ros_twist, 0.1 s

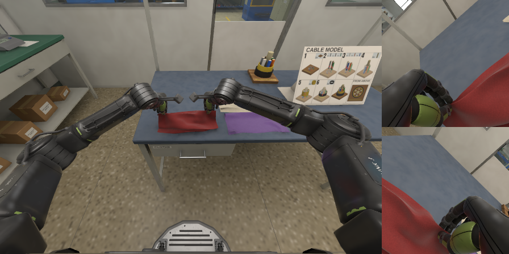R 592 -79 884, 8 1 -100, 98 16 8, 0, tips 16 43 122, 21 58 125, 5 58 125, -12 54 122, -28 54 109. L 581 125 887, 13 0 -99, -99 1 -13, 0, tips 15 -44 122, 21 -57 125, 4 -57 125, -13 -52 121, -27 -54 109. Base. Head 0 48. Camera 102 0 1320, 67 0 -74, 0 -100 0

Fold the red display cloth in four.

right_twist: {linear: {x: -0.001, y: -0.001, z: 0.004}, angular: {x: 0.00, y: 0.00, z: 0.00}}
right_gripper: {position: 0.000}
right_thumb: {thumb_x: 0.000, thumb_y: 0.000, thumb_z: 0.000}
right_index: {index_x: 0.000, index_y: 0.000, index_z: 0.000}
right_middle: {middle_x: 0.000, middle_y: 0.000, middle_z: 0.000}
right_ring: {ring_x: 0.000, ring_y: 0.000, ring_z: 0.000}
right_little: {little_x: 0.000, little_y: 0.000, little_z: 0.000}
left_twist: {linear: {x: 0.000, y: 0.000, z: 0.000}, angular: {x: 0.00, y: 0.00, z: 0.00}}
left_gripper: {position: 0.000}
left_thumb: {thumb_x: 0.000, thumb_y: 0.000, thumb_z: 0.000}
left_index: {index_x: 0.000, index_y: 0.000, index_z: 0.000}
left_middle: {middle_x: 0.000, middle_y: 0.000, middle_z: 0.000}
left_ring: {ring_x: 0.000, ring_y: 0.000, ring_z: 0.000}
left_little: {little_x: 0.000, little_y: 0.000, little_z: 0.000}
cmd_vel: {linear: {x: 0.000, y: 0.000}, angular: {z: 0.00}}
head: {pan: 0.00, tilt: 0.00}
